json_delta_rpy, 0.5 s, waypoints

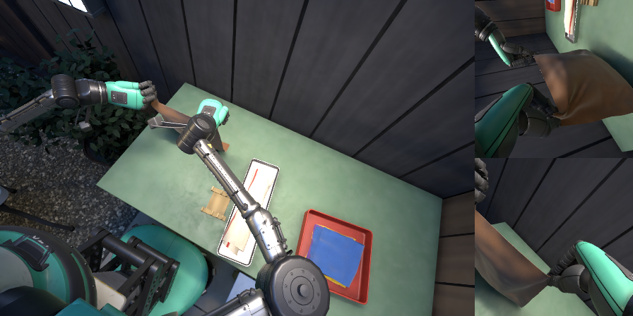R 560 -82 1005, 24 6 -97, 94 25 25, 0, tips 12 42 125, 18 50 125, 4 49 127, -13 47 121, -27 49 109. L 559 139 1004, 83 7 -55, -8 100 0, 0, tips 14 -44 124, 20 -52 126, 4 -49 126, -12 -47 122, -27 -49 109. Base. Camera 238 -305 1560, 41 15 -90, 45 -89 5

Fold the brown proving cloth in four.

{"right": {"position": {"x": -50.7, "y": -0.3, "z": -37.6}, "rotation": {"roll": -0.1, "pitch": 0.1, "yaw": 0.0}, "thumb": {"thumb_x": 5.3, "thumb_y": 26.9, "thumb_z": -10.1}, "index": {"index_x": 1.4, "index_y": -14.3, "index_z": -5.8}, "middle": {"middle_x": 0.5, "middle_y": -9.1, "middle_z": -4.8}, "ring": {"ring_x": 0.0, "ring_y": -0.1, "ring_z": 0.0}, "little": {"little_x": 0.2, "little_y": 0.9, "little_z": 0.0}}, "left": {"position": {"x": -50.8, "y": 0.3, "z": -37.9}, "rotation": {"roll": -0.4, "pitch": 2.4, "yaw": -0.1}, "thumb": {"thumb_x": 4.0, "thumb_y": -19.9, "thumb_z": -9.1}, "index": {"index_x": -0.8, "index_y": 14.4, "index_z": -5.7}, "middle": {"middle_x": 0.8, "middle_y": 7.9, "middle_z": -4.0}, "ring": {"ring_x": 0.0, "ring_y": 0.1, "ring_z": 0.0}, "little": {"little_x": -0.4, "little_y": -0.8, "little_z": 0.0}}, "base": {"forward": 0.2, "left": -0.1, "turn_left": 0.0}}
